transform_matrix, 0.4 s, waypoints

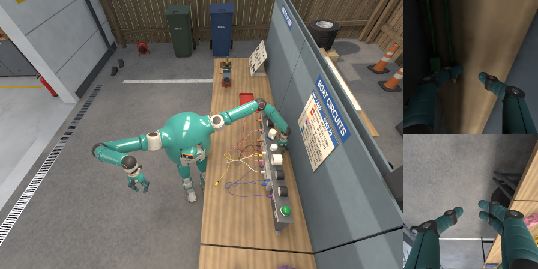R 341 -369 1155, 21 -9 -97, 33 94 -2, 28, tips 0 -23 145, 12 22 147, -12 22 147. L 254 704 837, 14 -5 -99, 36 93 0, 45, tips 0 23 145, 12 -22 146, -12 -58 146. Base. Camera 887 -97 2197, -60 15 -78, 32 95 -7
right matrix: -0.921 0.331 0.207 0.341 0.319 0.943 -0.090 -0.369 -0.225 -0.017 -0.974 1.155; gripper: 0.028; thumb: 0.000 -0.023 0.145; index: 0.012 0.022 0.147; middle: -0.012 0.022 0.147
left matrix: -0.921 0.364 0.136 0.254 0.361 0.931 -0.049 0.704 -0.144 0.004 -0.990 0.837; gripper: 0.045; thumb: 0.000 0.023 0.145; index: 0.012 -0.022 0.146; middle: -0.012 -0.058 0.146
base: 0.000 0.000 0.000

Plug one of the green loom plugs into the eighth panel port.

right thumb: 0.000 -0.022 0.146; middle: -0.012 0.023 0.147
left matrix: -0.917 0.370 0.147 0.256 0.365 0.929 -0.056 0.703 -0.158 0.002 -0.987 0.836; index: 0.012 -0.021 0.146; middle: -0.012 -0.056 0.147
